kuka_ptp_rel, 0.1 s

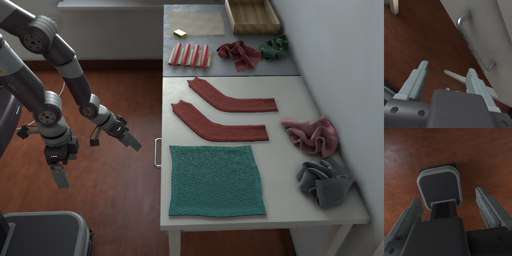R joints -14 2 40 116 0 23 14, 327 -125 251, 0 0 -100, 0 -100 0, 94. L joints -8 19 93 54 11 -20 41, 473 145 76, 56 -2 -83, 57 -71 40, 68. Torso joints 675. Base. Camera 623 -797 1015, 6 74 -67, 100 -6 2

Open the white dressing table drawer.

R: PTP_REL {A1 -0.01, A2 0.29, A3 -0.36, A4 0.28, A5 0.00, A6 -0.22, A7 0.01}
L: PTP_REL {A1 -0.60, A2 2.38, A3 -0.61, A4 -0.05, A5 -0.20, A6 -4.09, A7 4.01}
L: GRIP(64.6)
